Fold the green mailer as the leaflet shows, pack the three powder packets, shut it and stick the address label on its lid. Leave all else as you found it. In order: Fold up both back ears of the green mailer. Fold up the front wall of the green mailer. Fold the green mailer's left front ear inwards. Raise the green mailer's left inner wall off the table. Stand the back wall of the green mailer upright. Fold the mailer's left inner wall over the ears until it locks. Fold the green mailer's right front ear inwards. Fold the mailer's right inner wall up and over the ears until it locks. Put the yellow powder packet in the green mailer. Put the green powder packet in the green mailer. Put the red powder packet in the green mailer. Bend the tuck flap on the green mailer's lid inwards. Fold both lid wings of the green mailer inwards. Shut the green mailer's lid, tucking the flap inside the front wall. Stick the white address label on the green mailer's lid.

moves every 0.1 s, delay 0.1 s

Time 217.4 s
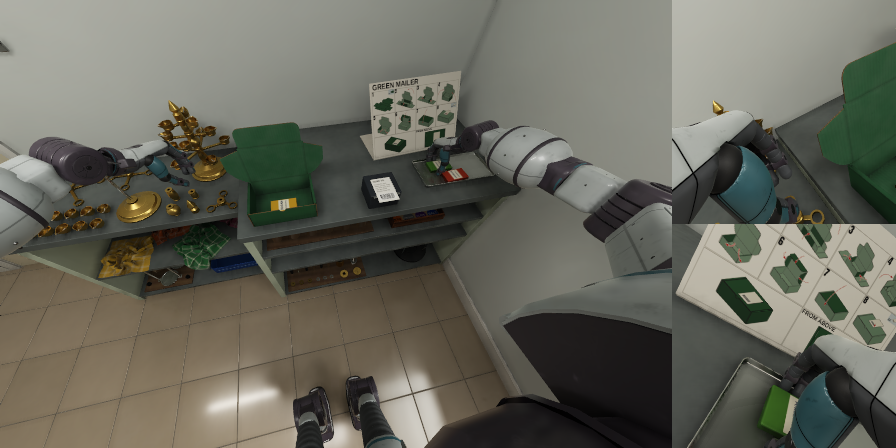C556 R608668444500600501486499599063t522516653i530599654m506600654e638584311 L383626383526595517501517401026t522465653i530419655m506419655e336566239

Rt500499500i500495500m500501500
Rt500501500i500499500m500499500
Rt500506500i500497500m500498500
Rt500509499i500496499m500497499
R500499499
R500492499t500508499i500495499m500496499
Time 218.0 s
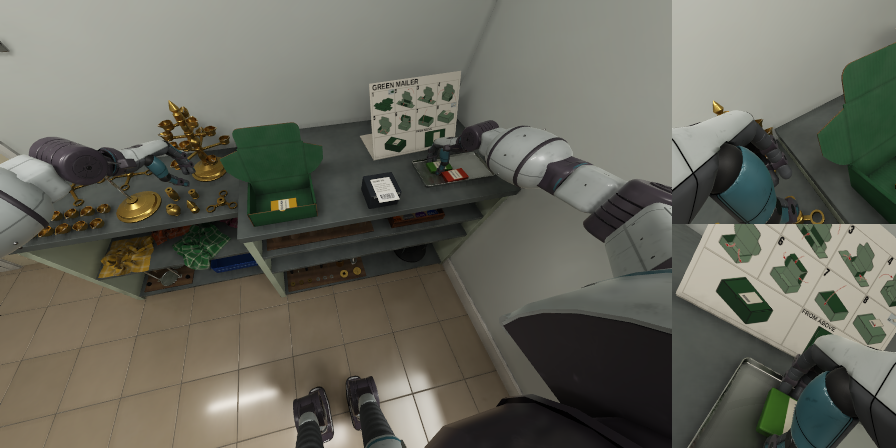C556 R608668443500600500486500599054t522520653i530594654m506596654e638584311 L383626383526595517501517401026t522465653i530419655m506419655e336566239

R500484500i500495500m500496500
R500480501
R500481500
R500482500
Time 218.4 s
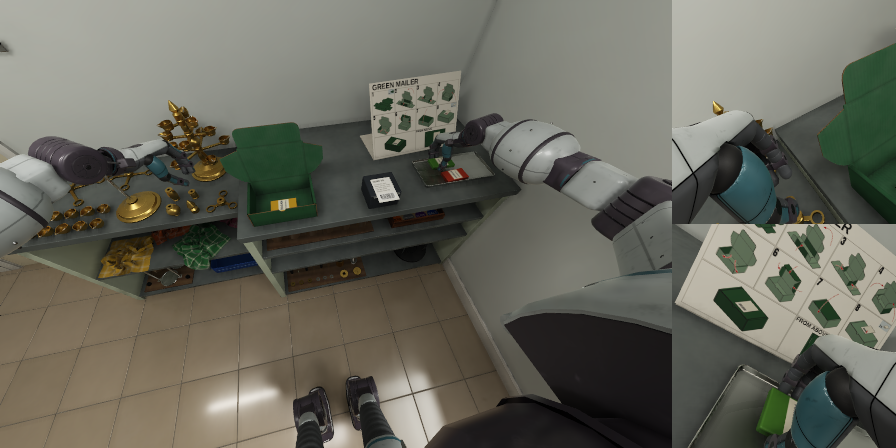C556 R608662443500600500486500599053t522520653i530594655m506595655e640582310 L383625383526595517501517401026t522465653i530419655m506419655e336566239

R500486500
R500494500
hold
hold
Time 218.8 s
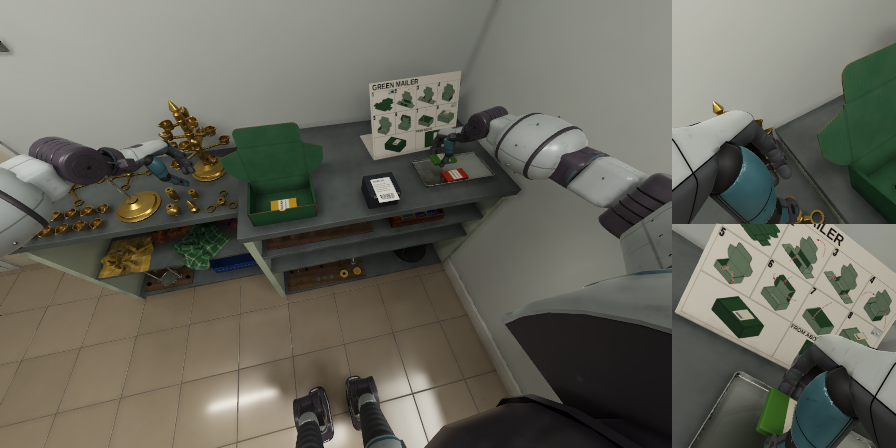C556 R608657443500600500486500599053t522520653i530593655m506595655e641579309 L383626383526595517501517401026t522465653i530419655m506419655e336566239

R501488498
R501476496
R498467494
R492467491e511483494
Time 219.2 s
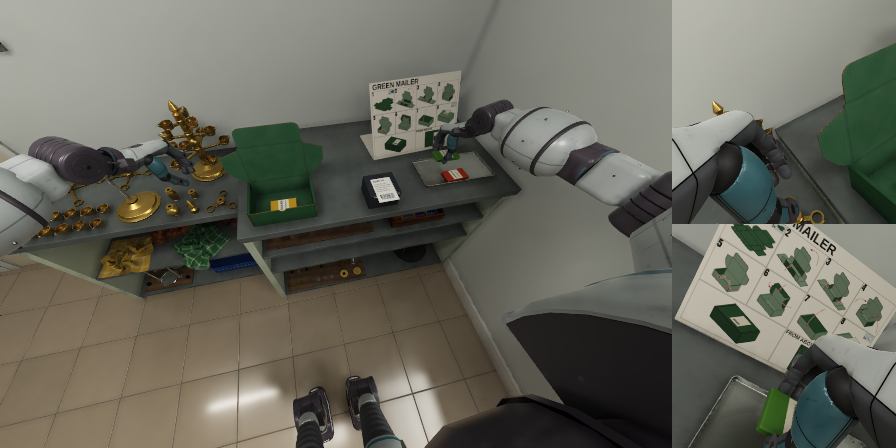C556 R608650442500600500486500599053t522520653i530593655m506595655e643577308 L383625383526595517501517401026t522465653i530419655m506419655e336566239

R484471488
R475479486
R465490484499499500500
R458495483
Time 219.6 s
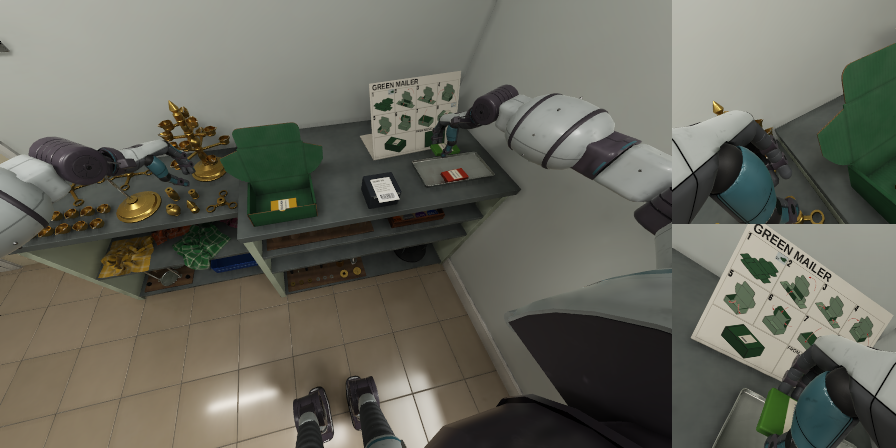C556 R600640437500600500486500599053t522520653i530593655m506595655e647572306 L383626383526595517501517401026t522465653i530419655m506419655e336566239

R453500482
R450503481500499500500
R447505481e492508506
R447506481e490509508
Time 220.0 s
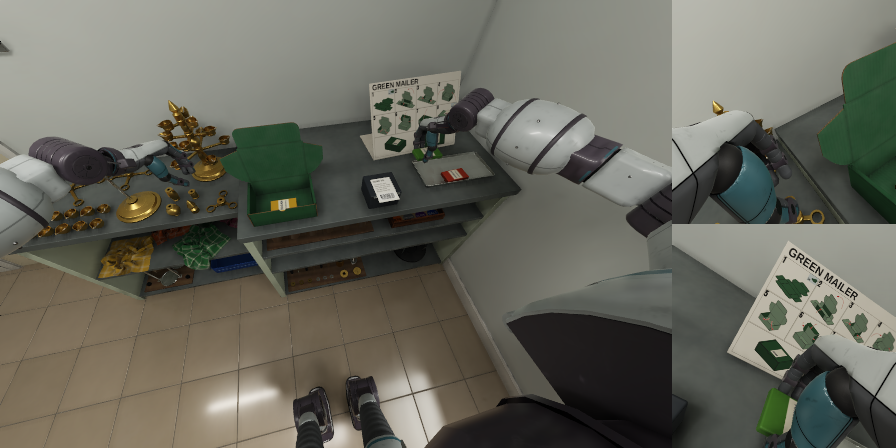C556 R579640429500600500485500599053t522520653i530593655m506595655e646574306 L383626383526595516501517401026t522465653i530419655m506419655e336566239

R449504481e489511509
R452504481499499500500e488512509
R455500483e488511510
R457497483e487510510
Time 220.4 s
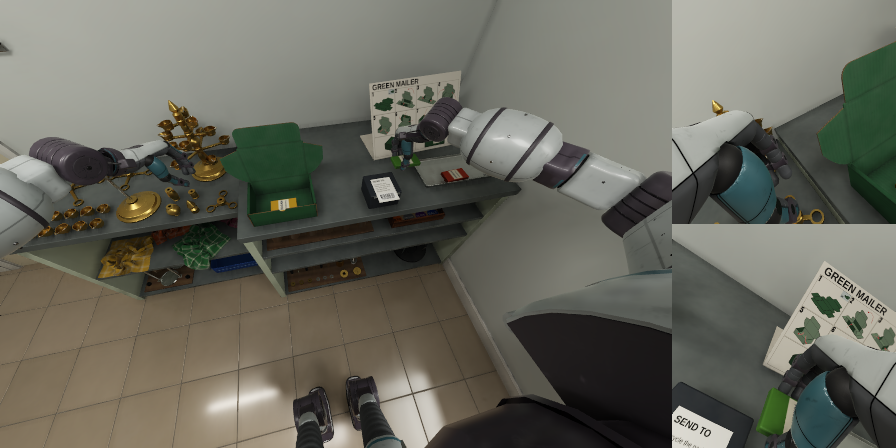C556 R557641420500600500484500599053t522520653i530593655m506595655e641578309 L383626383526595516501517401026t522465653i530419655m506419655e336567239

R458498482499499500500e486511510
R458496484e484511511
R458498484e483512512
R458499484e481512512
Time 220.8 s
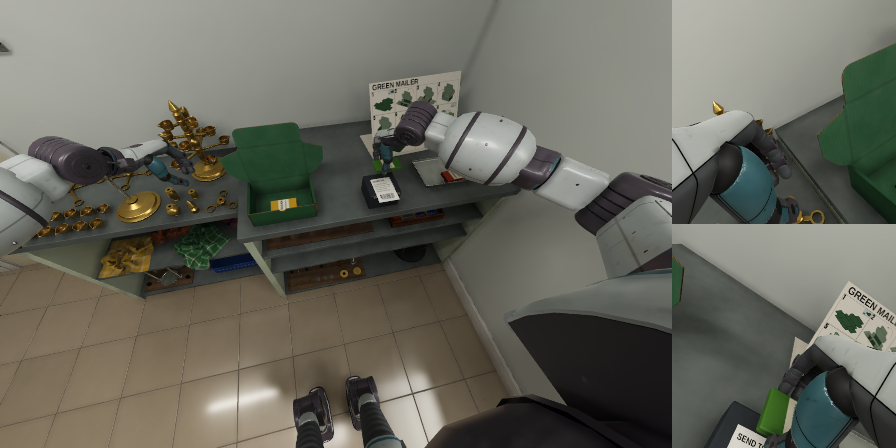C556 R539640413500600500483500599053t522520653i530593655m506595655e635583314 L383625383526595517501517401026t522465653i530419655m506419655e336566239

R457499484500499500500e479513512
R457499484e478513513
R458502483e476514513
R458500484e475513513
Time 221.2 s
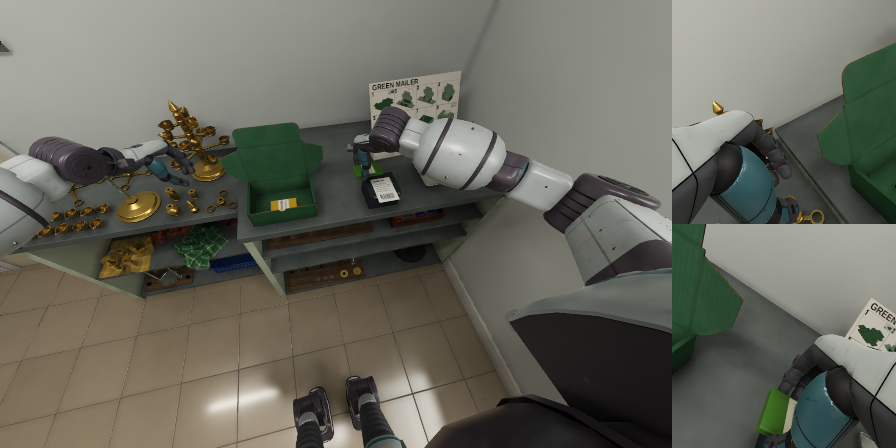C556 R521640406500600500483500598053t522520653i530593655m506595655e626589320 L383626383526595516501517401026t522465653i530419655m506419655e336566239

R457498485e473512514
R457502485500499500500e471514513
R457502485e469514513
R457500485e468512512
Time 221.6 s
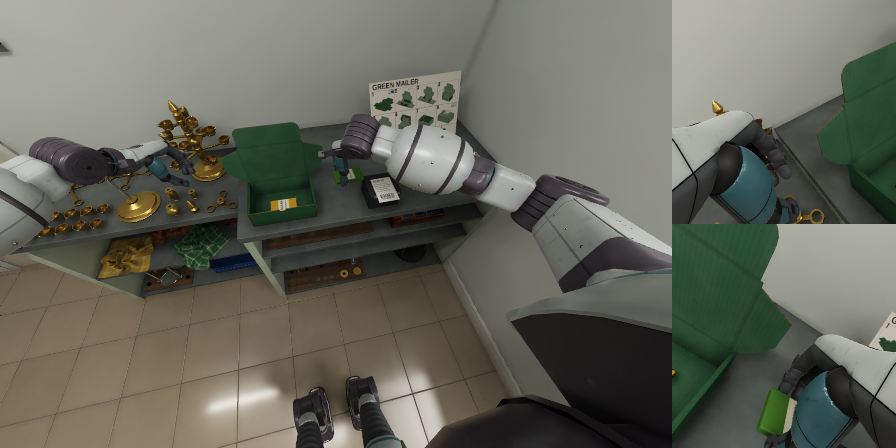C556 R502640400500600500482500598053t522520653i530593655m506595655e614595325 L383626383526595516501517401026t522465653i530419655m506419655e336567239

R457502485e466512512
R456503486e465511511
R456505487500499500500e464511511
R457504490
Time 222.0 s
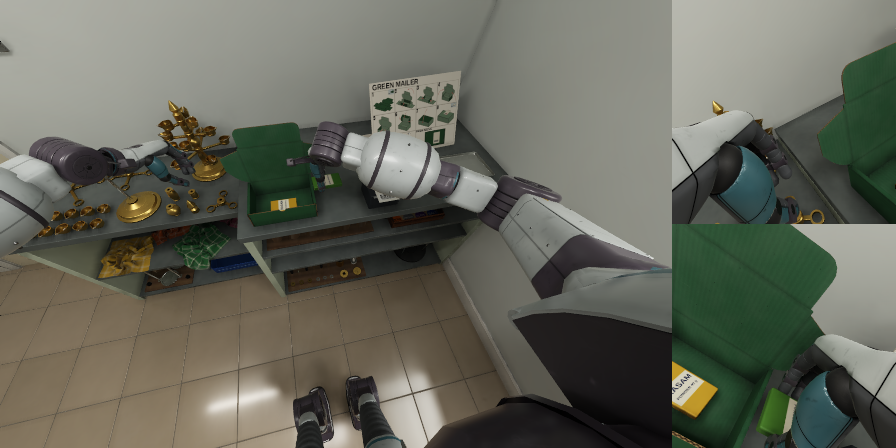C556 R483641394500600500482500598053t522520653i530593655m506595655e600600331 L383626383526595516501517401026t522465653i530419655m506419655e336567239

R457506492
R456505494
R455507495e459506508
R456508497500499500500
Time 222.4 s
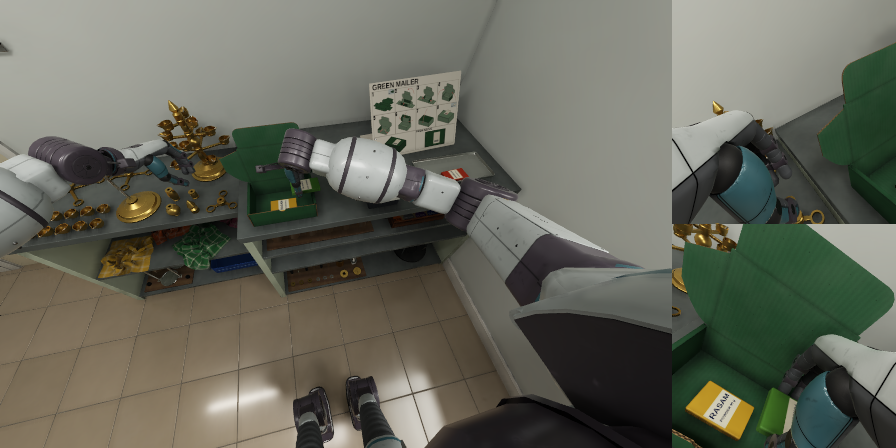C556 R464644390500600500481500598053t522520653i530593655m506595655e583605335 L383625383526595516501517401026t522465653i530419655m506419655e336566239

R463507498
R472505498
R485502498
R496500499
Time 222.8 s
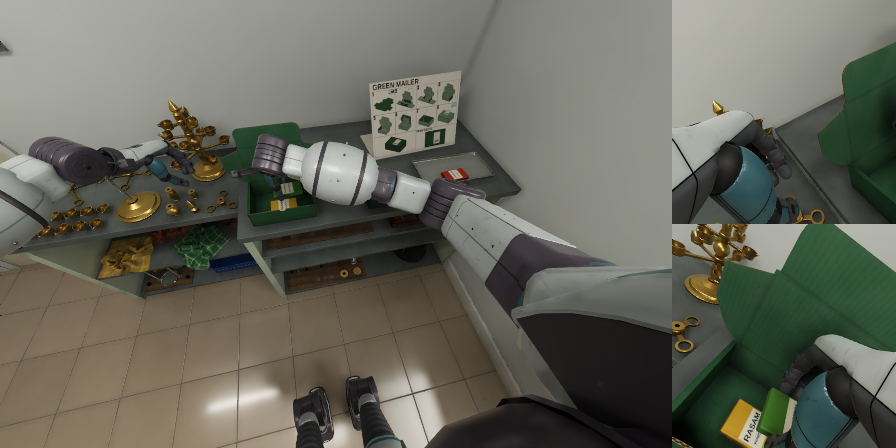C556 R450646389500600499480501598053t522520653i530593655m506595655e568607337 L383626383526595516501517401026t522465653i530419655m506419655e336566239

hold
hold
R494517499
R488533498e490510494
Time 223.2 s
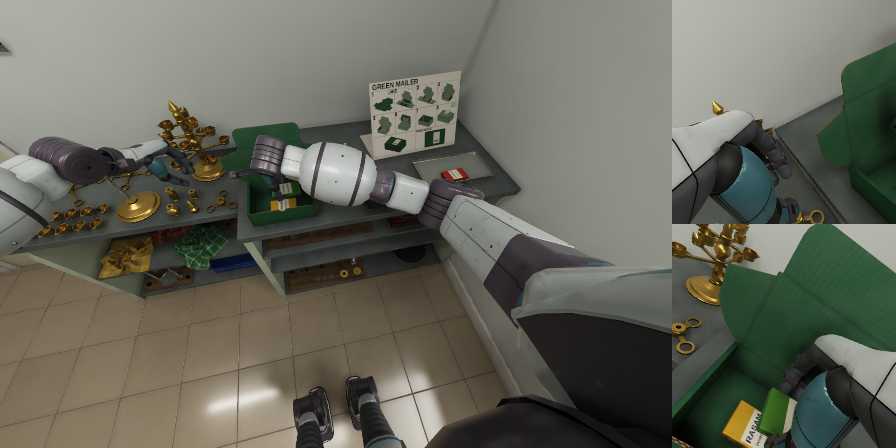C556 R449647390500600500480500598053t522520653i530593655m506595655e567607337 L383625383526595517501517401026t522465653i530419655m506419655e336566239

R487539497e489512493
R490531499e491510493
R495524498e495509494
R499516499t501506499i500496499m500497499
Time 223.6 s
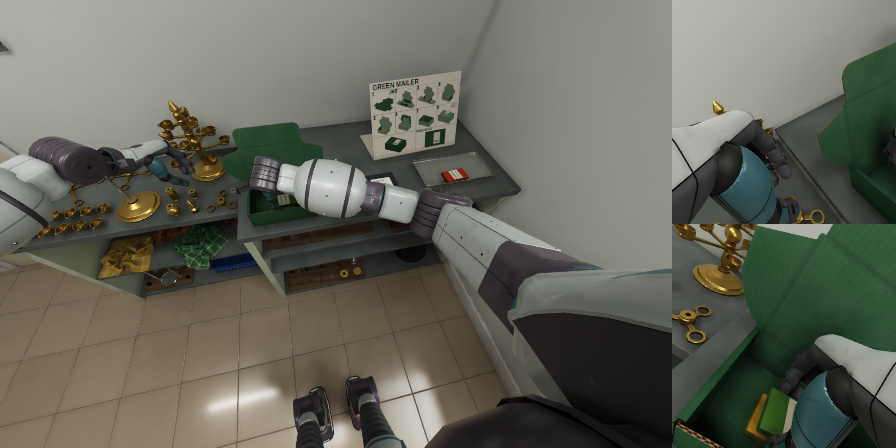C556 R444662389500600499480501598053t522520653i530593655m506595655e563611334 L383626383526595516501517401026t522465653i530419655m506419655e336566239

R501509500t500502500i500499500m500499500
Rt500499500i500501500m500501500
hold
Ri500501500m500501500
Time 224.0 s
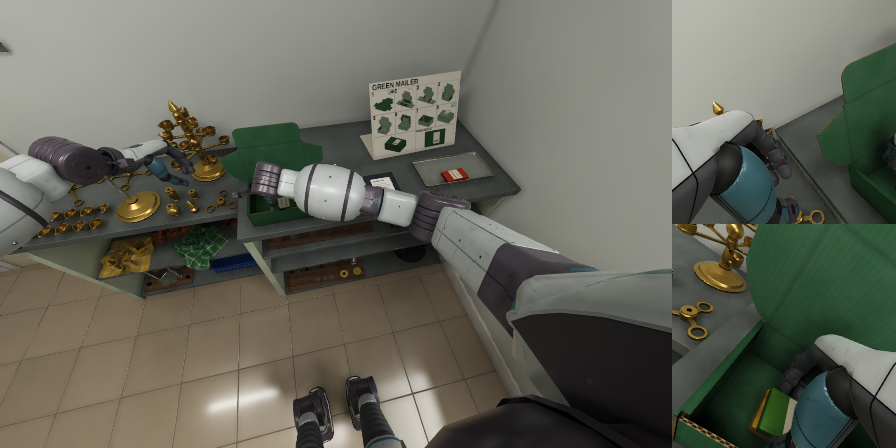C556 R444665389500600500480500598056t522519653i530594655m506596655e562613333 L383625383526595517501517401026t522465653i530419655m506419655e336566239

Rt500499500i500501500m500501500
Rt500497500i500503500m500504500
Rt500494500i500507500m500506500
hold
Rt500498500
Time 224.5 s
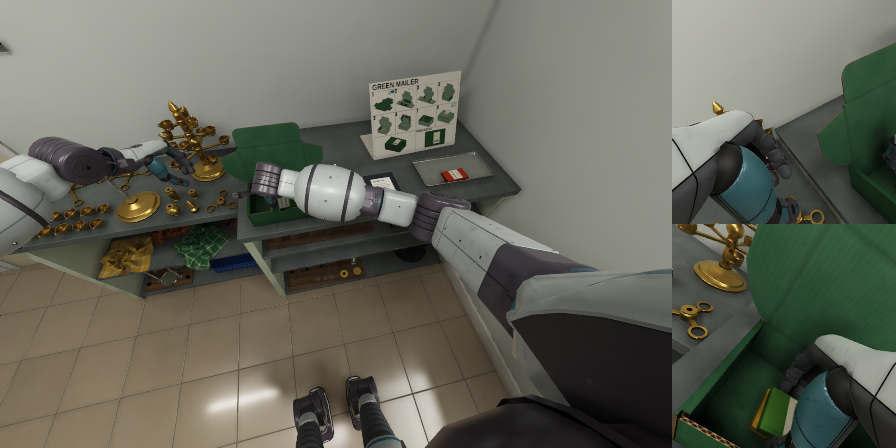C556 R444665389500600500480500598063t521516653i530598655m506600655e562613333 L383625383526595517501517401026t522465653i530419655m506419655e336566239

hold
hold
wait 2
R501487499
R503473499
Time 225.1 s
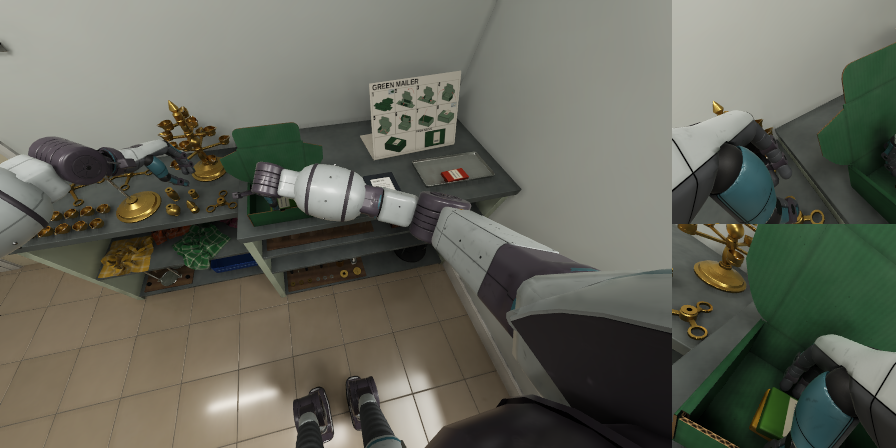C556 R444664389500600500480500598068t521514653i530602655m506602655e562613333 L383625383526595517501517401026t522465653i530419655m506419655e336566239

R506461500e507485510
R511458500e510483511
R521463501e519486507
R533475501t500499500i500501500m500501500e530490502
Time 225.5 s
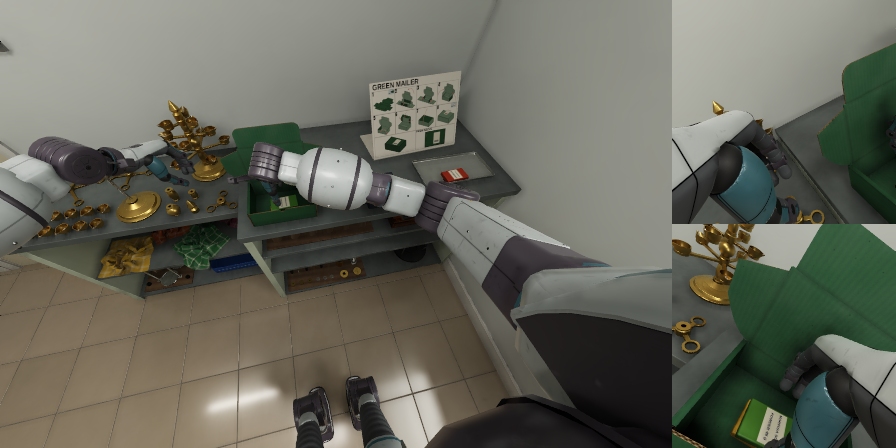C556 R448648389500600500480500598068t521514653i530602655m506603655e565608336 L383625383526595517501517401026t522465653i530419655m506419655e336566239

R544486503t500495500i500505500m500504500e541492498
R551493504t500492500i500508500m500508500e548492494
R553497505499499500500t500490500i500510500m500510500e549492490
R552496508t500491500i500509500m500509500e548490489
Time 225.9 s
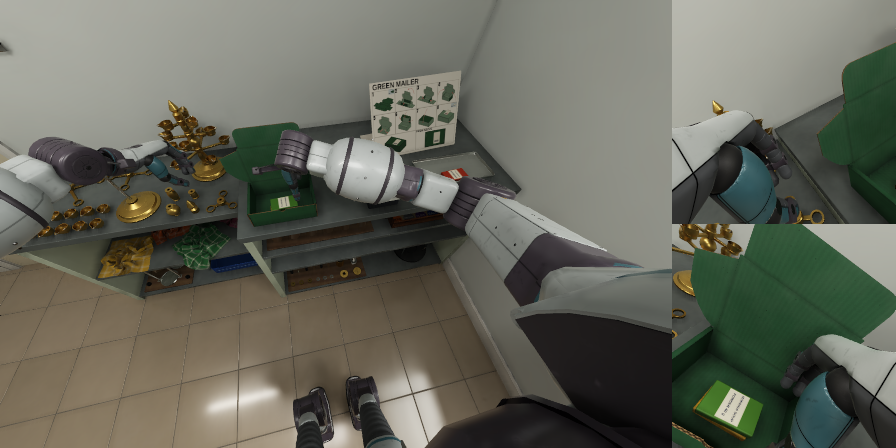C556 R467642389500600500480500598080t521508653i530608655m506608655e582604335 L383626383526595517501517401026t522465653i530419655m506419655e336566239

R550496510i500505500e544488489
R547496512e541488489
R546496515e538487489
R546498516500499500500e537486488
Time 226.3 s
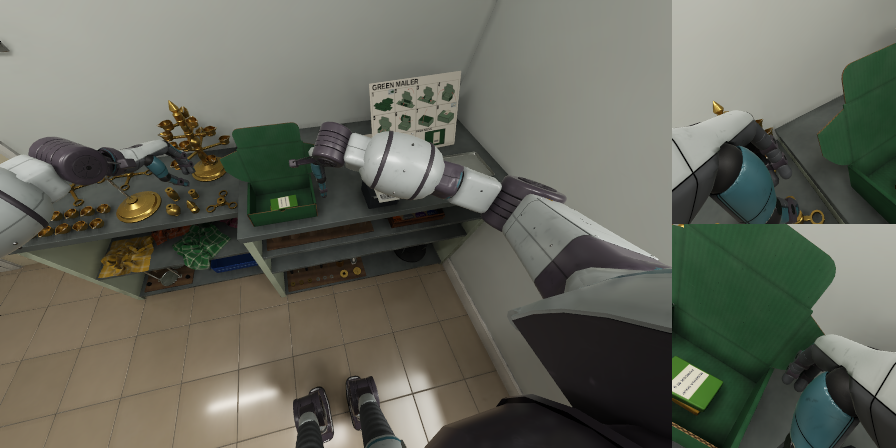C556 R489640394500600500479500598093t521501653i530615655m506615655e602599330 L383626383526595517501517401026t522465653i530419655m506419655e336566239

R547498517e536485487
R547499516e534485486
R547500515e532485485
R547499514
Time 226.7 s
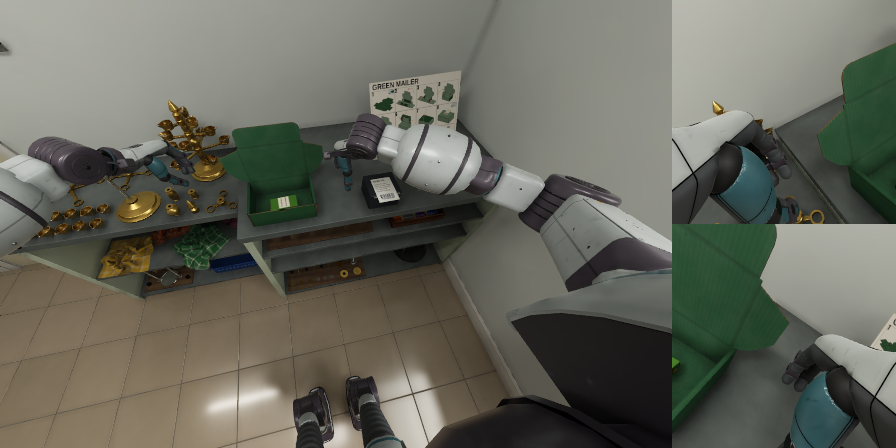C556 R509640401500600500478500598094t521501653i530615655m506615655e617593324 L383625383526595517501517401026t522465653i530419655m506419655e336566239

R547498513
R547500513500499500500
R547501514
R547502513e525482484
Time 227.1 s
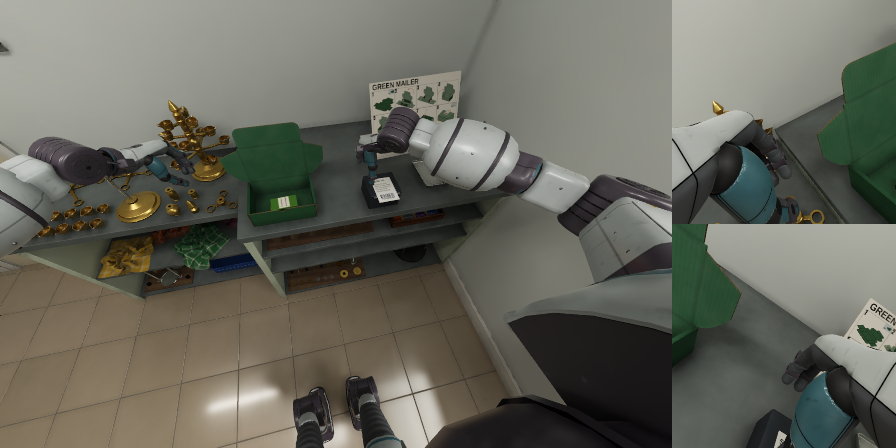C556 R530640407500600500477500597094t521501653i530615655m506615655e631587317 L383625383526595517501517401026t522465653i530419655m506419655e336566239

R547501513e524481484
R548501513500500500500e522483484
R547504512e520485484
R547505512
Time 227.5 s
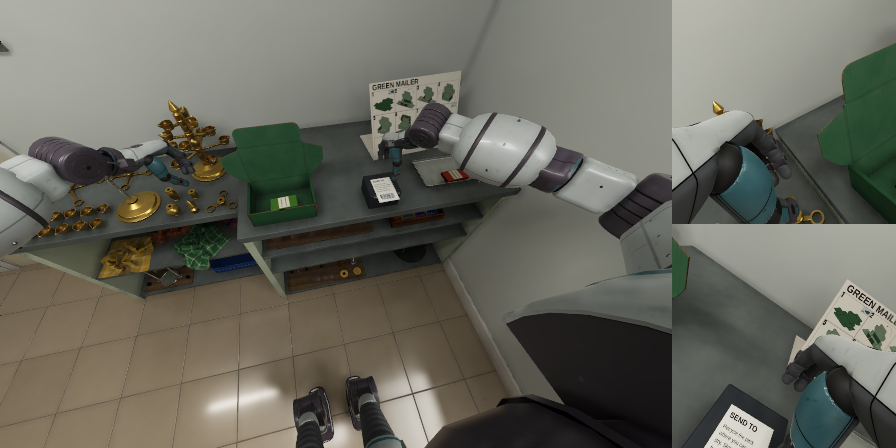C556 R550641412500600500477500597094t521501653i530615655m506615655e641579310 L383626383526595517501517401026t522465653i530419655m506419655e336566239

R547505513500499500500
R547506512
R547507512
R546509512
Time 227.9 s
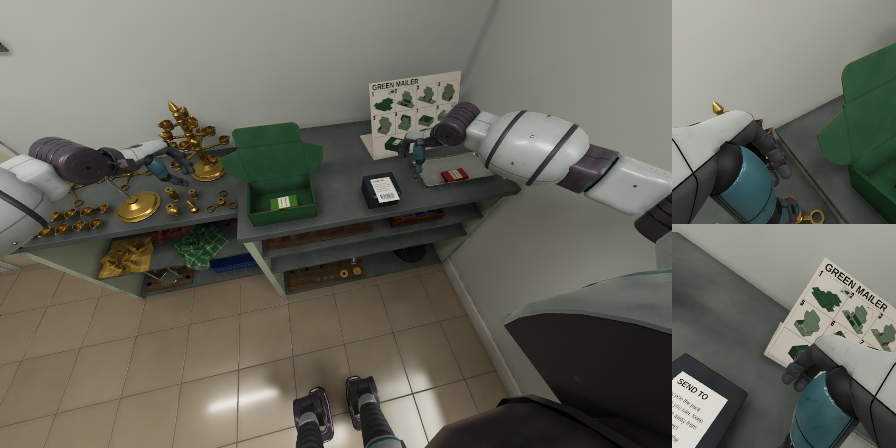C556 R570643417500600500476500597094t521501653i530615655m506615655e648574303 L383626383526595517501517401026t522465653i530419655m506419655e336566239

R546510512
R546510512
R547510512e506491494
R546511511500499500500
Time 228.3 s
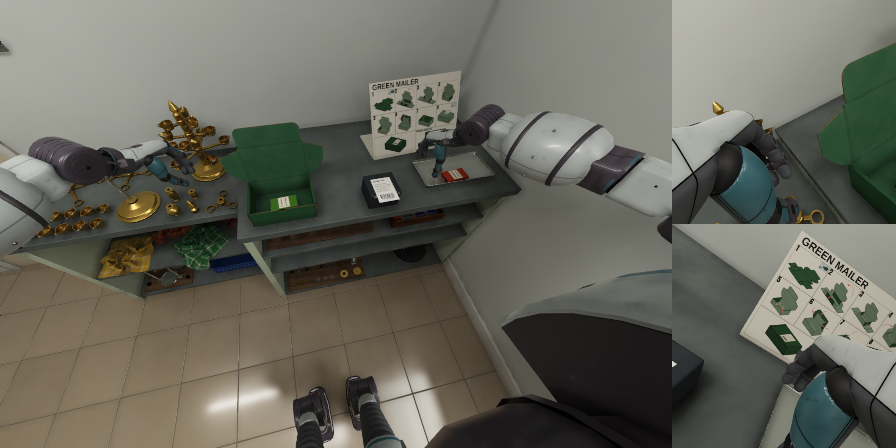C556 R591647422500600500476500597094t521501653i530615655m506615655e651571299 L383626383526595517501517401026t522465653i530419655m506419655e336566239

R547511511
R547513511
R546511512
R544511511
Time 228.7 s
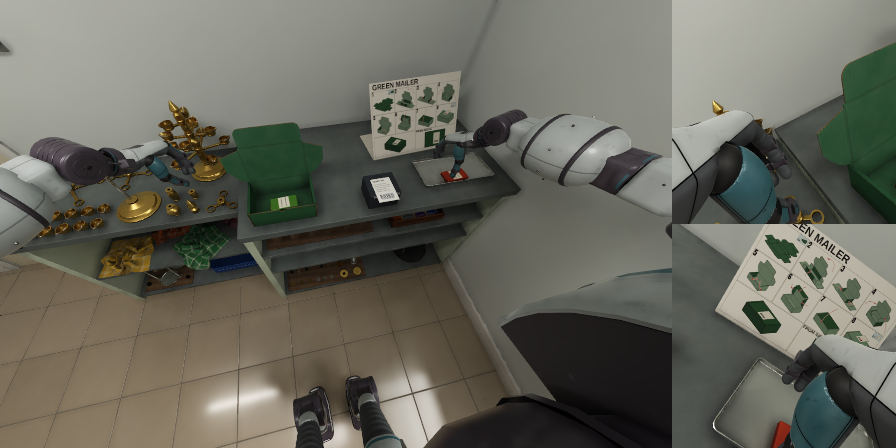C556 R611653428500600499475501597094t521501653i530615655m506615655e653570298 L383626383526595517501517401026t522465653i530419655m506419655e336567239

R538510509
R530507508
R516503505
R504501501
